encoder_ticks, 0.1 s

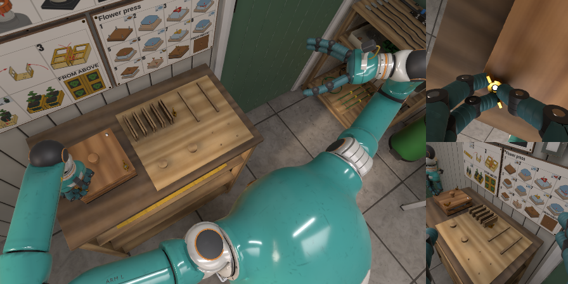R joints 48 86 63 137 -61 81 -68, 316 -218 390, 66 67 -34, 74 -65 15, 126, tips 0 -75 146, 12 74 147, -12 74 147. L joints 116 109 -84 111 -77 88 -38, 436 435 86, -2 3 -100, 41 -91 -4, 1, tips 0 8 144, 12 -14 148, -12 -6 144. Torso joints 349. Base. Camera 83 292 892, 32 -31 -89, -54 -84 10
2597,3024,2767,3604,1351,2970,1272,126,0,-75,146,12,74,147,-12,74,147,3364,3284,1091,3307,1176,3045,1613,1,0,8,144,12,-14,148,-12,-6,144,349,0,0,2048

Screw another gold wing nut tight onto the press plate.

2597,3025,2765,3604,1351,2969,1272,126,0,-75,146,12,74,147,-12,74,147,3352,3283,1101,3311,1168,3043,1453,0,0,0,141,12,-1,143,-12,-3,143,349,0,0,2048
